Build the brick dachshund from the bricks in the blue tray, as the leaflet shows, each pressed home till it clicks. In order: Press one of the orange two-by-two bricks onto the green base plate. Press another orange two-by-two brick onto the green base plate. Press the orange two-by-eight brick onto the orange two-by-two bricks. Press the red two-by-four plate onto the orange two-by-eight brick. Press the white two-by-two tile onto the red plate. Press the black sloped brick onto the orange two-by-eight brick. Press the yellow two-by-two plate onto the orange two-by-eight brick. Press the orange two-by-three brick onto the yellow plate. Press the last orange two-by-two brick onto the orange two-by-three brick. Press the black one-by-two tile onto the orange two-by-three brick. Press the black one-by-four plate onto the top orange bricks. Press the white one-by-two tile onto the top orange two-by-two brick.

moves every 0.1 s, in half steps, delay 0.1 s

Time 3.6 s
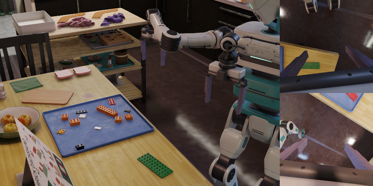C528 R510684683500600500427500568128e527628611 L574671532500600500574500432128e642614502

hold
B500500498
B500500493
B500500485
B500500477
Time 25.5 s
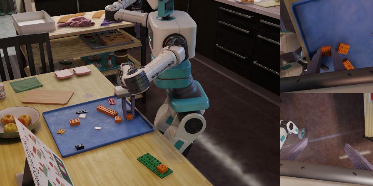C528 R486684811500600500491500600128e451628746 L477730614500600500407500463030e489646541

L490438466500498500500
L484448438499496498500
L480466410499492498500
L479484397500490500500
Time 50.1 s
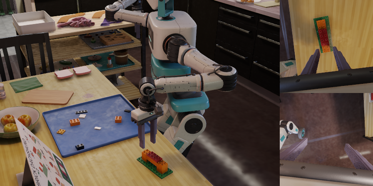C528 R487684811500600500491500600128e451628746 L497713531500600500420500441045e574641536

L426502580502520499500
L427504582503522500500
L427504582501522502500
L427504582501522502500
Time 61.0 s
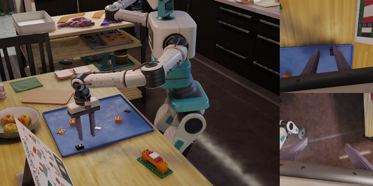C528 R486684811500600500491500600128e451628746 L431717549501600500415501448045e505635532

L459542516500502503500
L485532504
L497518500
hold
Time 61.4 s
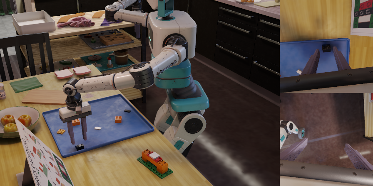C528 R486684811500600500491500600128e451628746 L423725552500600500414500448045e494639537

hold
hold
L500506497500502500500
L499514498500504500500
L500524500500506500500
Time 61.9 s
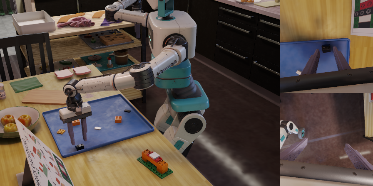C528 R486684811500600500491500600128e451628746 L423725552500600500414500449045e494639537

L500530500
L500526500500502500500e495500504
L500518500e497500503
hold
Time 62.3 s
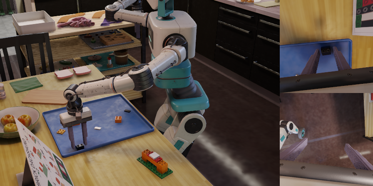C528 R486684811500600500491500600128e451628746 L423731552500600500413500451045e493641538

hold
L500500500500500500460
L500500500500500500460
L500500500500500500460
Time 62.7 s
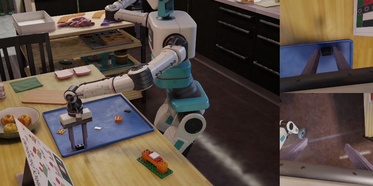C528 R486684811500600500491500600128e451628746 L423732552500600500413500452045e493641538

hold
L500500500500500500469
hold
L500498500
L500488500
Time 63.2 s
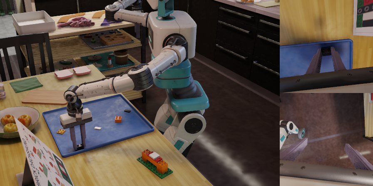C528 R486684811500600500491500600128e451628746 L423732552500600500413500452030e493641538

L503474500
L515456493
L532442486
L556448474500498500500
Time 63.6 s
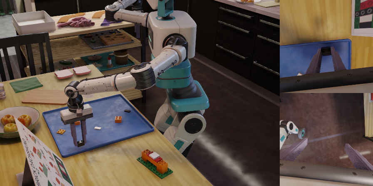C528 R486684811500600500491500600128e451628746 L425725551500600500413500452030e495639537

L577462464502496499500
L589476460502494499500
L593484459500494497500
L593486459500494497500
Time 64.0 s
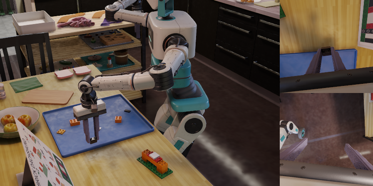C528 R486684811500600500491500600128e451628746 L442717543499600500414499449030e513637529

L593488459502494499500
L592488457500496500500
L593488456499496498500
L593488459500494497500
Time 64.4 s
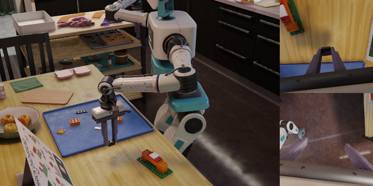C528 R486684811500600500491500600128e451628746 L463714534499600500416499445030e535638526

L593488459502494499500e594516515
L592488457500494500500e593522521
L592488457499494498500
L593488459500494497500
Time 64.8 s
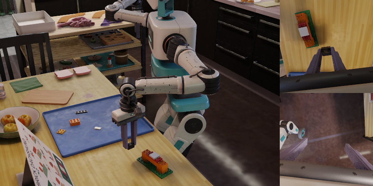C528 R486684811500600500491500600128e451628746 L483711524499600500419499442030e556641529

L593488459500494497500
L592492457500496500500
L590502458500496500500e566510538
L575522465499496498500e551510533
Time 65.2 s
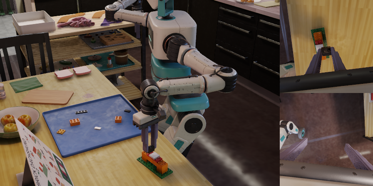C528 R486684811500600500491500600128e451628746 L504709515499600500421500439030e574643536

L555538475e533508524
L530540486e516504513
L509530495
L500516497
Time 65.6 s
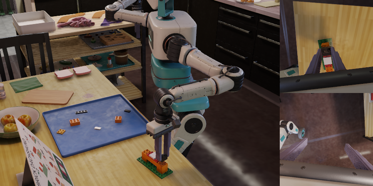C528 R487684811500600500491500600128e451628746 L514717511500600500422500438030e582645542

hold
hold
hold
L500508503500498500500
L503516503
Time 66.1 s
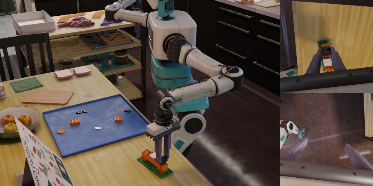C528 R486684811500600500491500600128e451628746 L514718510500600500422500438030e582645542

L503514503
L501508504
L500506503
L500508500
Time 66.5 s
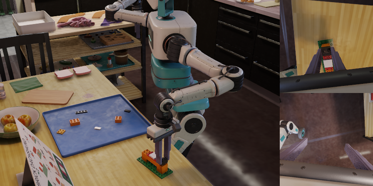C528 R486684811500600500491500600128e451628746 L514721511500600500422500437030e582645542

L500512500
L500518500
hold
hold
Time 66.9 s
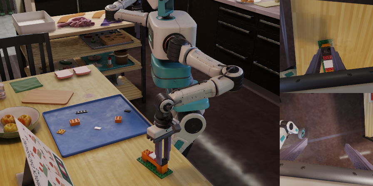C528 R487684811500600500491500600128e451628746 L514722511500600499422500437030e582644542

hold
L502506499
L502502499500500500516
L500500500
hold
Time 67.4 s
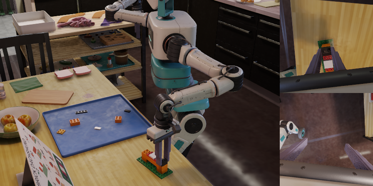C528 R486684811500600500491500600128e451628746 L514722511500600500422500437030e582644542

L500500500
L500498500
L500488500
L498474501e501504502
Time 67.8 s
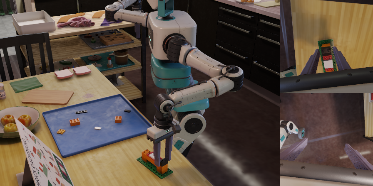C528 R486684811500600500491500600128e451628746 L514722511500600500422500437046e582644542

L486454509e495504497
L470442520500498500500
L443454535502496499500
L423476549502492499500
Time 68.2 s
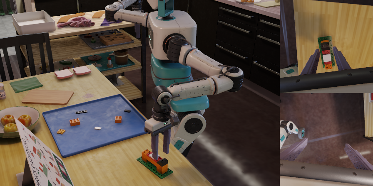C528 R487684811500600500491500600128e451628746 L511713513500600499423499436046e581644541

L413492555500490500500
L411502556500488500500e427496462
L408506556501488502500
L408506556501488502500
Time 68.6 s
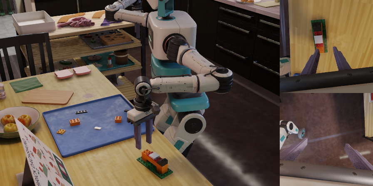C528 R487684811500600500491500600128e451629746 L493710525501600499428500431046e567642533

L411506556501486502500
L411506556501486502500
L408504556500486500500
L410504555500488500500
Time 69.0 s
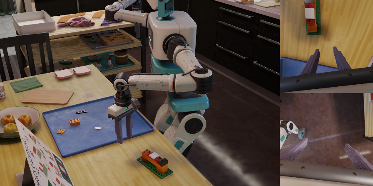C528 R486684811500600500491500600128e451629746 L473711537500600500435500424046e547639526

L410506555501488502500
L410506555501486502500e401486510
L408506556500486503500e400482518
L410504555500488503500
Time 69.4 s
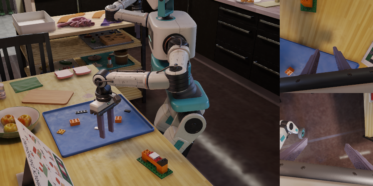C528 R487684811500600500491500600128e451628746 L453712549501600500443501418046e524636526

L411504556500488500500
L411506556500488500500
L410506557500486503500
L410504555500486503500
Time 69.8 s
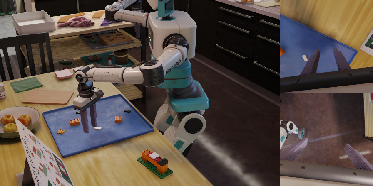C528 R486684811500600500491500600128e451629746 L433714561501600500451500413046e501634534

L410504555501488502500
L410506555501488502500e420500567
L411510556498488501500
L412514553498490501500
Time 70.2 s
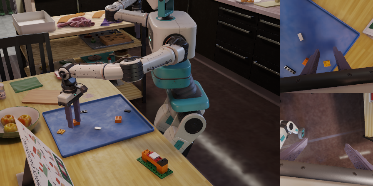C528 R486684811500600500491500600128e451629746 L411715575501600500461501408046e477635551

L426530546500494503500
L441542536500496503500
L464540520
L485530507
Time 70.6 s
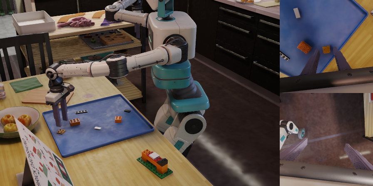C528 R486684811500600500491500600128e451629746 L397721584501600500466500406046e468640565

L496516498
hold
hold
L500500500
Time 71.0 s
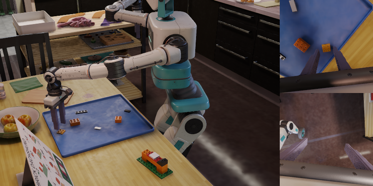C528 R486684811500600500491500600128e451629746 L395725585500600500466500406046e466643568

L500502500
L500508500
L500518500
L500530500
L499536498
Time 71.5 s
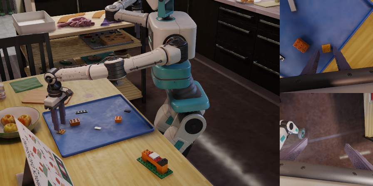C528 R486684811500600500491500600128e451629746 L395727585500600500466500406046e466644568

L499530498
L500520500
L500510500
hold
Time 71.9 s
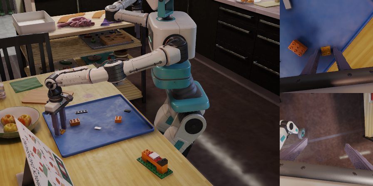C528 R486684811500600500491500600128e451629746 L395733584500600500466500406046e466647569

L500500500
L500500500500498500460
L500500500500498500460
L500500500500500500460
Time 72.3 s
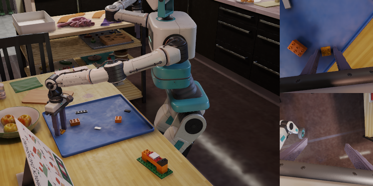C528 R486684811500600500491500600128e451629746 L395734584500600500466500406046e466648569

hold
L500500500500500500469
hold
L500498500
L500486500
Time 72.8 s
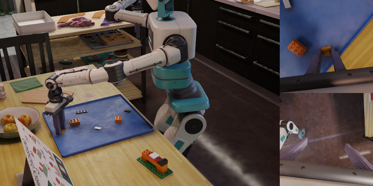C528 R486684811500600500491500600128e451629746 L395733584500600500466500406030e466647569

L502470499e504476492
L510448494
L524432488500502500500
L552442472502506499500
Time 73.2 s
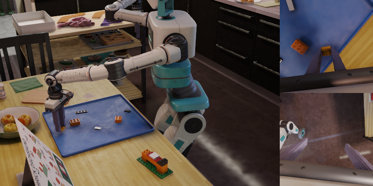C528 R486684811500600500491500600128e451628746 L395727584499600500466500406030e467643567

L577458459502510499500
Re501500502 L592476451500512497500e575474411
L597484450500514497500e578478422
L598490449500516497500
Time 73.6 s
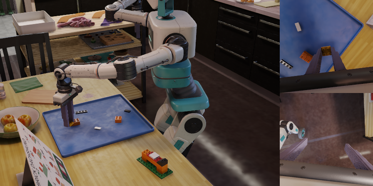C528 R487684811500600500491500600128e451628746 L410717576499600500460499408030e480636549

L597492448500516497500
L597494448500516497500
L595492449500516497500
L597492450500516497500
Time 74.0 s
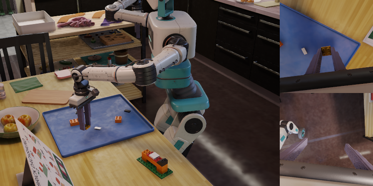C528 R486684811500600500491500600128e451628746 L434715564499600500448500415030e505635532

L597492450499516498500
L595492449500516500500
L595490449502516499500
L594490450500516497500
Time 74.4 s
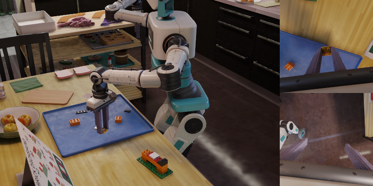C528 R486684811500600500491500600128e451628746 L455713553499600500438499422030e529637526

L594492450499516498500
L595492449499516498500
L595492449500516497500e609518518
L594496450500516497500e603526526
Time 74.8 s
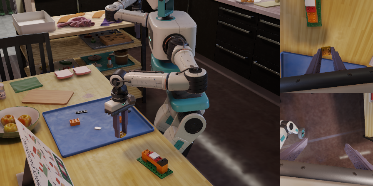C528 R486684811500600500491500600128e451628746 L474711543499600500430499429030e547639527

L592504451499514498500e598520533
L580524459499510498500e579512533
L561540467
L531540481
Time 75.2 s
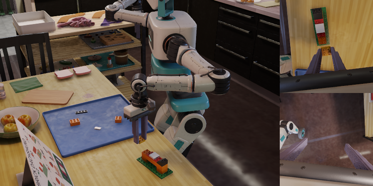C528 R487684811500600500491500600128e451628746 L493712533500600500423500436030e569643533

L512532493500500500500
L502518499
hold
hold
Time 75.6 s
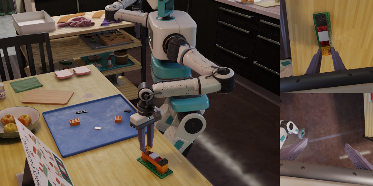C528 R486684811500600500491500600128e451628746 L498719530500600500422500437030e572643535

hold
L500508500
L502516499
L504514499
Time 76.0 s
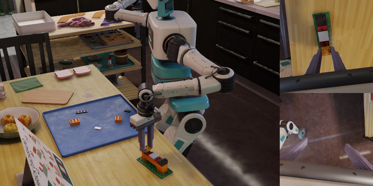C528 R486684811500600500491500600128e451628746 L498721530500600500423500437030e572643535

L506508500
L503508500
L500508500
L500512500
